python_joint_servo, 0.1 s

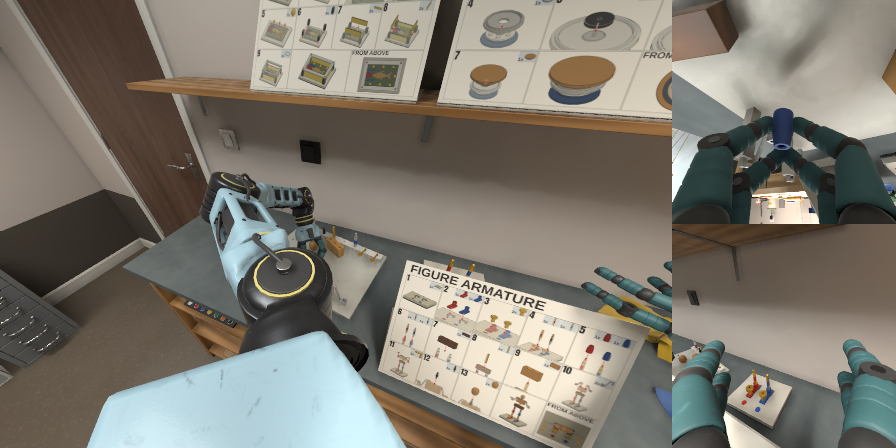R joints 68 -2 -53 41 -55 46 -167, 642 163 338, 21 98 -8, 98 -21 0, 112, tips 19 -66 131, 19 66 131, -19 66 131, -19 -66 131. L joints 88 111 -122 68 -52 81 -48, 165 602 76, 6 -51 -86, 99 13 -1, 14, tips 18 14 130, 19 -16 131, -19 -4 131, -19 5 131. Torso joints 801. Base. Head 72 38. Camera 78 85 653, 24 75 -62, 95 -30 0
right.servo_j([1.194, -0.031, -0.923, 0.723, -0.952, 0.795, -2.917])
right.gripper.move(0.112)
right.move_thumb(0.019, -0.066, 0.131)
right.move_index(0.019, 0.066, 0.131)
right.move_middle(-0.019, 0.066, 0.131)
right.move_ring(-0.019, -0.066, 0.131)
left.servo_j([1.540, 1.945, -2.133, 1.191, -0.908, 1.419, -0.833])
left.gripper.move(0.014)
left.move_thumb(0.018, 0.014, 0.130)
left.move_index(0.019, -0.016, 0.131)
left.move_middle(-0.019, -0.004, 0.131)
left.move_ring(-0.019, 0.005, 0.131)
torso.move(0.801)
base.move(0.000, 0.000, 0.000)
head.move(1.264, 0.669)

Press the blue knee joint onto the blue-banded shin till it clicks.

right.servo_j([1.192, -0.033, -0.922, 0.719, -0.952, 0.795, -2.921])
left.servo_j([1.567, 1.894, -2.047, 1.284, -0.936, 1.367, -0.566])
left.gripper.move(0.000)
left.move_thumb(0.018, -0.007, 0.119)
left.move_index(0.019, 0.018, 0.110)
left.move_middle(-0.019, 0.029, 0.105)
left.move_ring(-0.019, -0.026, 0.107)
torso.move(0.802)
